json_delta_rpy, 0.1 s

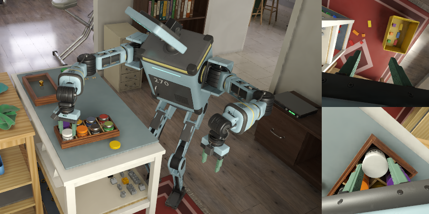R 680 -237 71, 2 0 -100, 32 -95 1, 52. L 548 435 117, 0 0 -100, 32 95 -1, 62. Base. Camera 1647 701 1072, -76 -37 -53, -48 87 9

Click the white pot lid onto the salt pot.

{"right": {"position": {"x": 0.4, "y": 0.8, "z": 6.0}, "grip": 0.38}}
